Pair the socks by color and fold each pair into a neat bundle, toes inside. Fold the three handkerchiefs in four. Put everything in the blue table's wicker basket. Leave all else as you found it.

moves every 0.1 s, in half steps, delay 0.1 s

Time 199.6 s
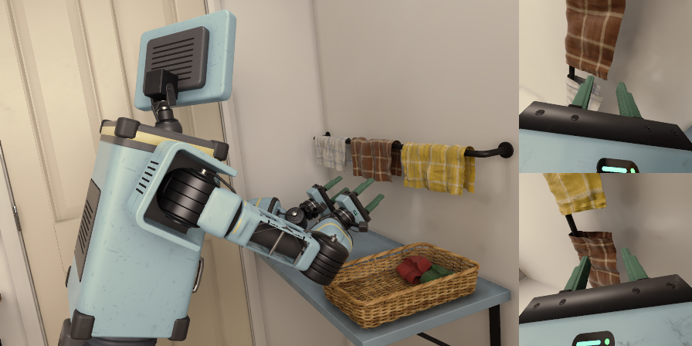C510 R581581568583454532544589515054e521595477 L562584613585457531540590514040e444590620

hold
hold
hold
hold
R508494504 L508494506501500497505
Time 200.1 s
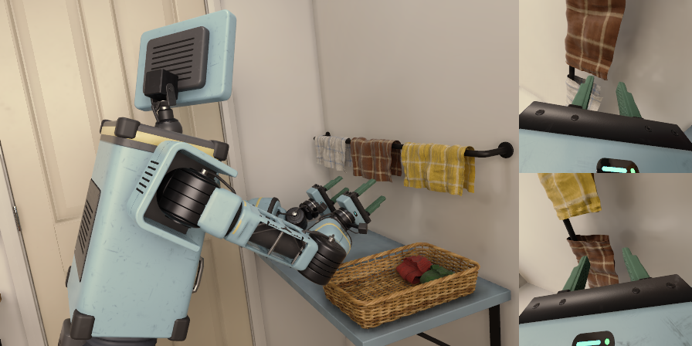C510 R581581568584454530543589515057e520595477 L562584613585457531540590514040e444590620

R517486507501500497500 L518486509502500495515
R527478512 L527478512504500492500
R534476512501498497500 L533476516504500492500
R538474512501498497500 L537474515502500495500
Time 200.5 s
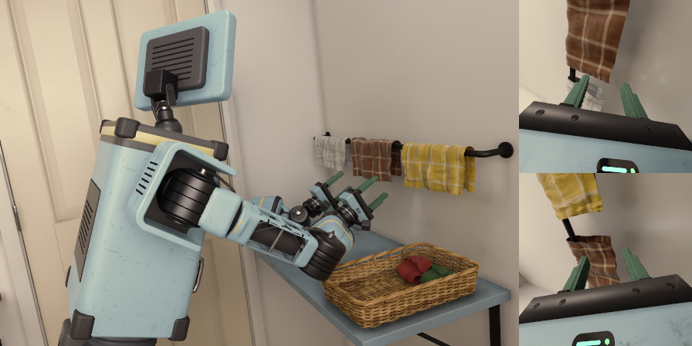C510 R586578570583453530544588516057e521591480 L567580616583453530544588516055e450588617

R536472513501500497500 L536472513501500497500
R532474512501500497500 L534474512501500497500
R529478511 L530478513
R524482509 L523484507
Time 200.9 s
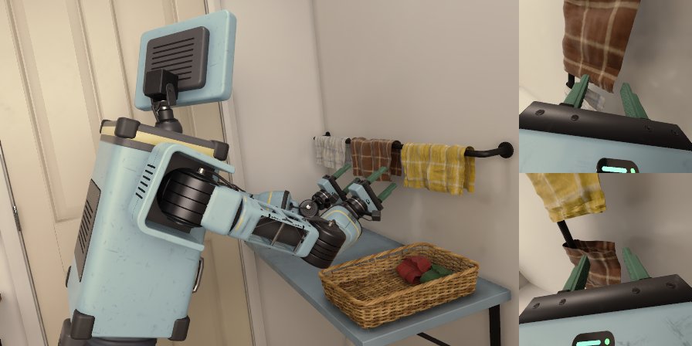C510 R593572573582451530546587517057e522586485 L575575618582450530547587517055e456584613

R517488507499500498500 L517488505500500500500
R508494504 L508492504
R501498502500500500500
R500500500
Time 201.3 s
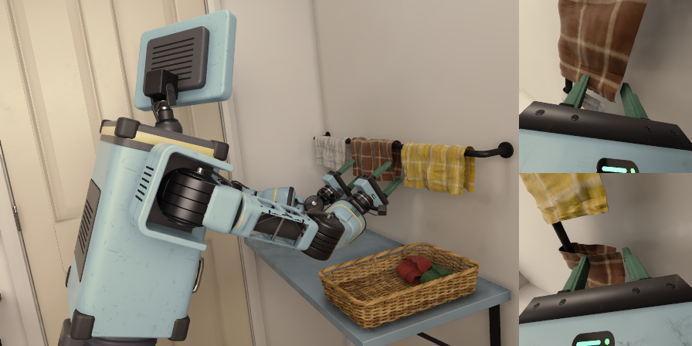C510 R597570574581450530547587517057e523585487 L578572620582450529547587517055e458582612

hold
hold
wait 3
R497500499500500500490 L497502499500500500492
R497500499500500500480 L496502499500500500482
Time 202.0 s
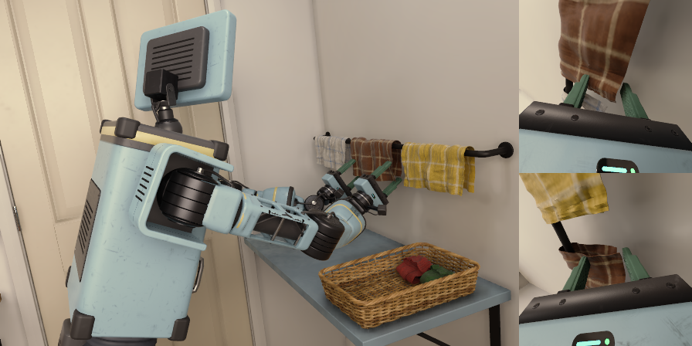C510 R596570574581450530547587517057e523585487 L577572619582450529547587517055e458582612

R497502499 L496500499
R496500499500500500490e504496499 L496500499500500500490
R496500499 L495500498500500500490
R497498499500500500490 L495500498500500500490
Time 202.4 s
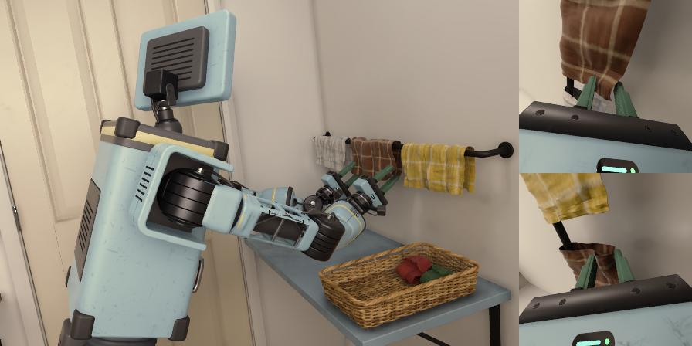C510 R596570574581450530547587517029e523584486 L576573619582450529547587517027e457583613

R497502499 L495500498500500500490
R497500497500500500491 L496500499500500500490
R497500497 L496500499500500500493
R497500499500500500495 L495500498500500500495
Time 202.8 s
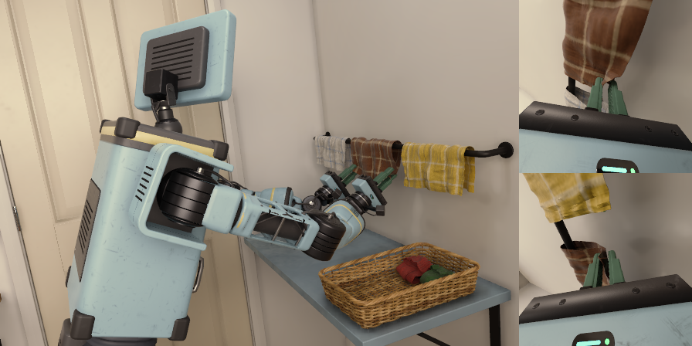C510 R595570573581450530547587517009e523585485 L575572619582450530547587517010e456583614

R496500499500500500495 L495502498500500500495
L495502498
hold
R500500500
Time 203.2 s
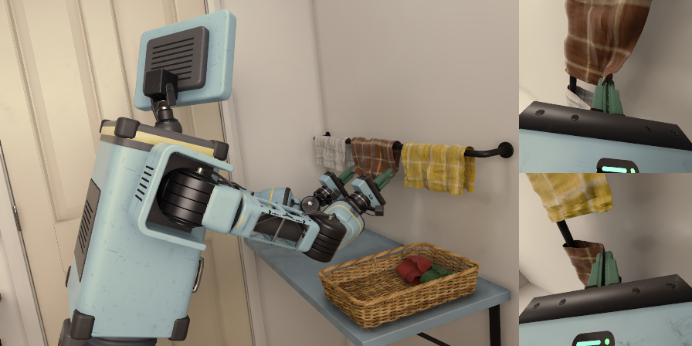C510 R594570573581450530547587517002e523585485 L574573618582450530547587517002e455584614

hold
hold
hold
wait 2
Re504492501
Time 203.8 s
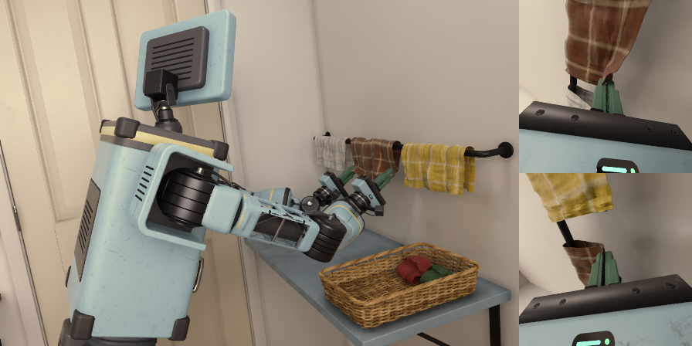C510 R594570573581450530547587517002e523585485 L574573618582450530547587517002e455584614

Re513478500
R500502500e517468500
Re518466502
Re515464506
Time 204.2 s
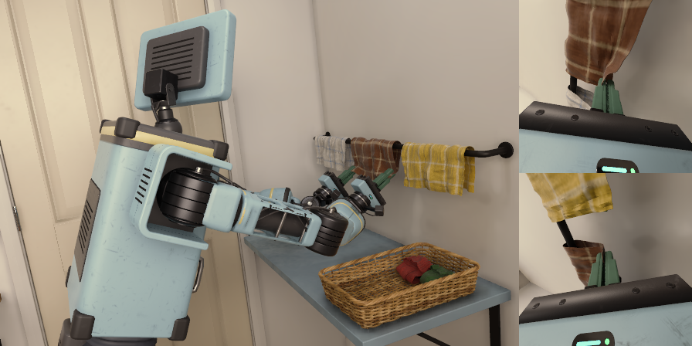C510 R594570573581450530547586517002e526579485 L574573618582450529547587517002e455584614

Re513464506
R502502499e511464507
Re510464509
R500502500e506464513
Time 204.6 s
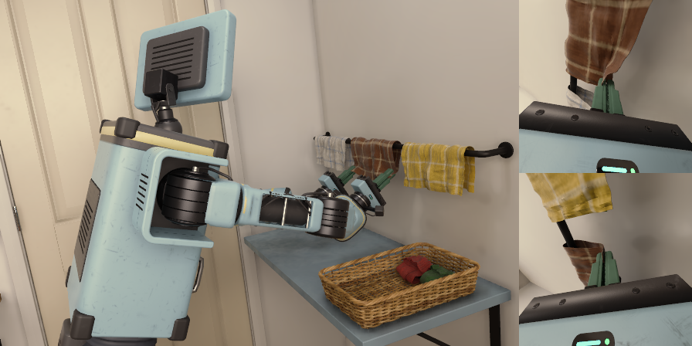C510 R594570573581450530547586518002e529571487 L574573618582450530547587517002e455584614

Re505464513
R500502500e503464514
Re501466516
Re500466517
